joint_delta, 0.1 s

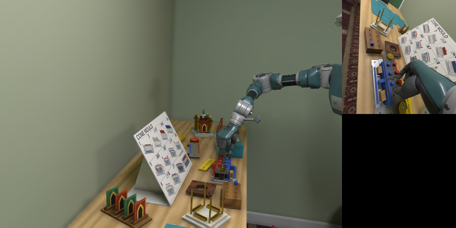R joints 76 44 -99 101 -127 42 -142, 558 -58 106, 0 0 -100, 82 58 0, 11, tips 15 28 124, 15 65 125, 7 43 74, -9 40 66, -22 39 60. Torso joints 761. Base. Camera 878 1292 617, -4 -97 -24, -100 3 3

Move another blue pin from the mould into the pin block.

R500500501501500501501501t500500500i500500500m500500500r500500500l500501500 B500500500
